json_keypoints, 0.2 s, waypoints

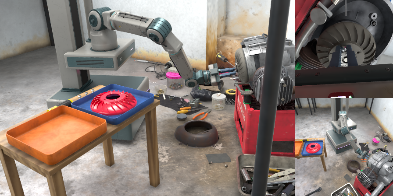R 760 13 372, 97 12 20, -22 74 64, 12. Base. Camera 745 -1589 952, -25 87 -42, 97 25 -6
{"arm": {"points": [643.2, -1.2, 347.7, 763.5, 1.3, 361.3, 756.3, 25.1, 382.0]}, "base": [0.0, 0.0, 0.000]}

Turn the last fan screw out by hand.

{"arm": {"points": [643.1, -1.1, 348.1, 762.1, -0.8, 369.3, 757.8, 27.1, 373.7]}}
